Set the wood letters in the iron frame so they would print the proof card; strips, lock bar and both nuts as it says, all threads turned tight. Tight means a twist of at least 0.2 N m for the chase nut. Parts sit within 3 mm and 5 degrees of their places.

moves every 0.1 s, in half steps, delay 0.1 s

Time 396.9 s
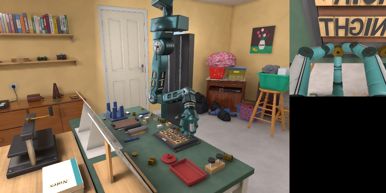C515 R563626482500600499501501600020t500483652i517510652m484510652e518585545

Ri490492495m509493495
Ri490492495m509493496
Ri490492495m509493496
R499502499i491493495m509494496
Ri491493495m509493496
R500500500i491493495m509493495
Ri491493495m509493495
Ri491493495m509493495
Ri491493496m509493496
Rt500504498i495496498m505497498
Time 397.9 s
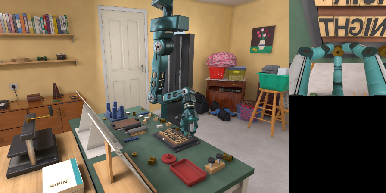C515 R563626482500600500501500600021t500482652i517510652m483510652e518585545

Rt500501500i499500500m501500500
R499502499t500499500i501500500m499500500
Rt500498500i501501500m499501500
Rt500498500i502501500m498501500
Rt500497500i502501500m498501500
Rt500497500i503502500m497502500
Ri501501500m498501500
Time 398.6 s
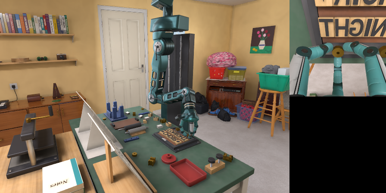C515 R563627482500600500501500600026t500479652i519511652m481511652e518585545

Rt500498500i501501500
Rt500498500
hold
Ri501501500
Rt500499500
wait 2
R500476500
R501456499500498500500t500498500i501501500m498501500
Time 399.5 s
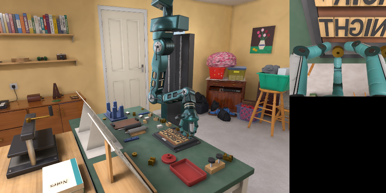C515 R563626482500600500501500600032t500475652i521512652m479512652e519585545

R508456494497494500500
R516470491496490502500
R523476486496484502500
R525478484496482502500
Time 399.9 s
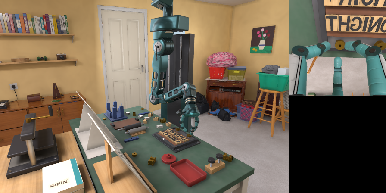C515 R565618481499600498497502600035t500474652i522513652m478513652e521586543

R516486491496488502500
R507494495
hold
hold
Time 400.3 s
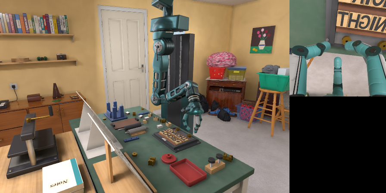C515 R568615478498600495488505599035t500474652i522513652m477513652e523586540

hold
hold
R500496500
R500484500e499484501
R500468500e499466501
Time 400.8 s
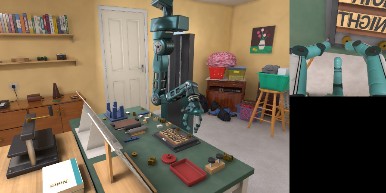C515 R568615478499600495488505599035t500474652i522513652m477513652e523585540

R500456500e499456501
R499448501e503456497
R500446500e503458497
R500452500e501458499
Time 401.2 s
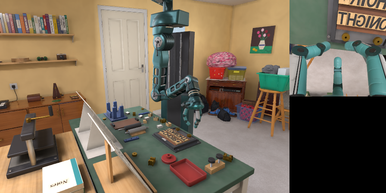C515 R568605478499600495488505599035t500474652i523513652m477513652e524576539

R500458500e500458500
R500460500e499458501
R500458500e500458500
R500460500e499458501
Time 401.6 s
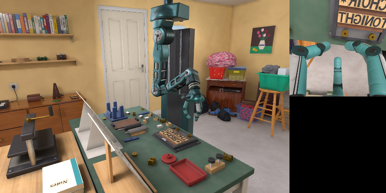C515 R568596478499600495488505599035t500474652i523513652m477513652e524567539

R500472500e495456506
R500488500
hold
hold
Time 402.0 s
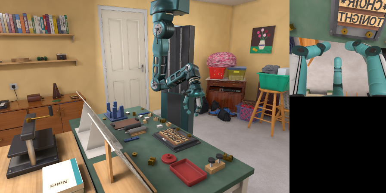C515 R568591478499600495488505599035t500474652i523513652m477513652e523562540

hold
hold
B500500499
B502500491
B504500477
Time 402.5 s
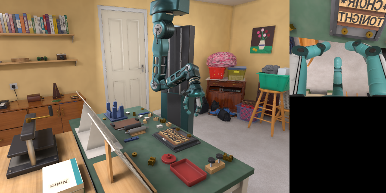C515 R568591478499600495488505599035t500474652i523513652m477513652e523562540

B507500460
R496500499 B509500446
B512499435
B513499429
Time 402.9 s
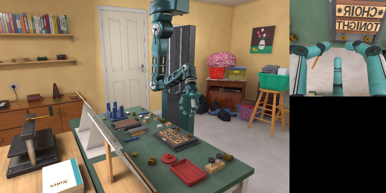C515 R557591473498600495501505600035t500474652i523513652m477513652e519562540

R499500499 B513499428
B512499432
B511499439
B508499451
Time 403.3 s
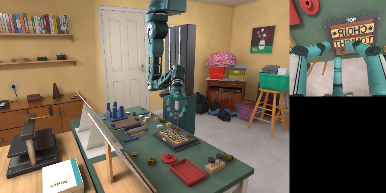C515 R539591468497600496519505598035t500474652i523513652m477513652e516562541

B506500465
B503500481
B499500492
R504500501 B493500492
